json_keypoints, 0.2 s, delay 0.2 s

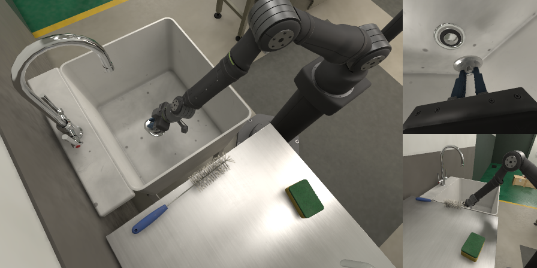R 688 -310 675, 46 -41 -79, 72 69 6, 19. Camera 804 109 1594, -27 -26 -93, -81 58 7
{"arm": {"points": [633.1, -260.9, 769.5, 674.1, -323.8, 673.9, 702.2, -296.5, 676.1]}}

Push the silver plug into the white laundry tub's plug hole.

{"arm": {"points": [629.5, -273.3, 718.3, 659.6, -336.9, 620.6, 676.3, -325.7, 620.5]}}
